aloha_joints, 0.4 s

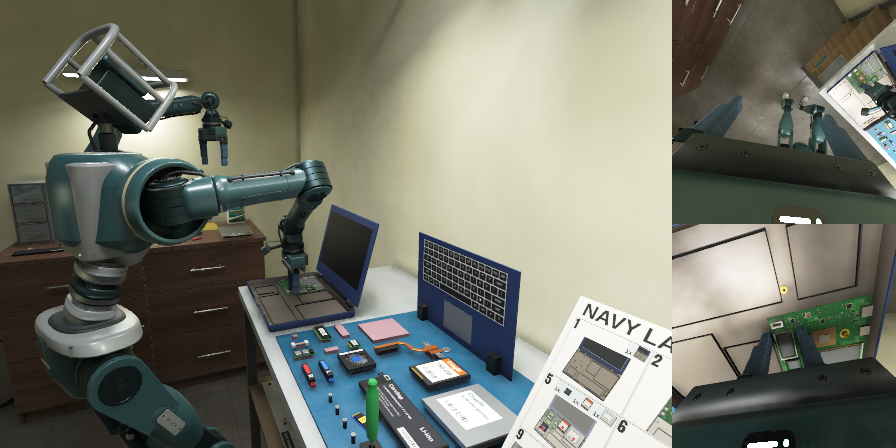R joints 98 27 -126 92 -83 57 -90, 472 -138 20, 0 1 -100, 48 88 1, 36. L joints 142 37 -124 80 -52 99 -146, 472 250 406, 0 0 -100, 0 -100 0, 110. Torso joints 406. Base. Camera -352 -996 490, 75 62 -21, 64 -77 -1
[2.470, 0.645, -2.157, 1.402, -0.907, 1.724, -2.544, 1.00, 1.706, 0.468, -2.200, 1.614, -1.452, 0.991, -1.569, 0.32, 0.406, 0.000, 0.000, 0.000]

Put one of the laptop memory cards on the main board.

[2.470, 0.646, -2.157, 1.402, -0.907, 1.724, -2.543, 1.00, 1.729, 0.478, -2.189, 1.625, -1.437, 1.012, -1.577, 0.32, 0.406, 0.000, 0.000, 0.000]
